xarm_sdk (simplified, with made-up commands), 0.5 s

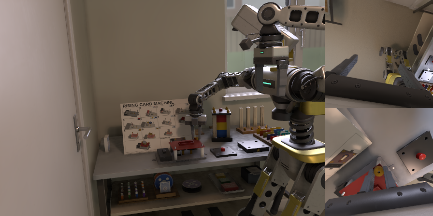R 323 -355 845, 0 0 -100, -92 39 0, 25. L 269 301 1179, 0 0 -100, 0 -100 0, 110. Base. Camera 683 1042 1293, -13 -97 -19, -99 14 -6
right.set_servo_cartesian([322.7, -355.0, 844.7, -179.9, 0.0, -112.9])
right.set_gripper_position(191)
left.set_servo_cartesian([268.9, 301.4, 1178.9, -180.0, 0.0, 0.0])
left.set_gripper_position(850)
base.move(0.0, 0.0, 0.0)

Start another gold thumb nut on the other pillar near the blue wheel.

right.set_servo_cartesian([322.5, -354.9, 846.5, -179.9, 0.0, -113.4])
right.set_gripper_position(307)
base.move(0.1, 0.0, 0.0)
